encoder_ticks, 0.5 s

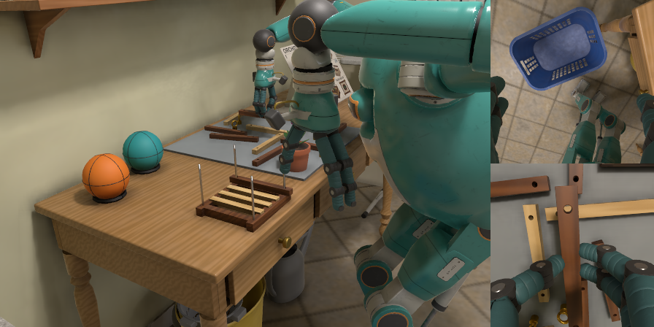R joints 84 103 -65 123 96 -76 -16, 405 -367 104, 0 0 -100, 52 85 0, 12, tips 0 -16 145, 12 13 147, -12 13 147. L joints 121 128 -85 131 -71 92 -27, 310 423 219, 0 0 -100, 56 -83 0, 126, tips 0 75 145, 12 -74 147, -12 -74 147. Torso joints 396. Base. Camera 359 1049 514, 8 -92 -39, -100 -7 -5
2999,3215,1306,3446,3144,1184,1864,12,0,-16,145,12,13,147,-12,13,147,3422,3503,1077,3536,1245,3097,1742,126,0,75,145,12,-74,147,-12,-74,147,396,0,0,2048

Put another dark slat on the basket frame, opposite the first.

3146,2925,1336,3441,3130,1015,2172,0,0,6,133,12,-6,139,-12,-5,139,3423,3505,1078,3535,1246,3098,1741,126,0,75,145,12,-74,147,-12,-74,147,395,0,0,2048
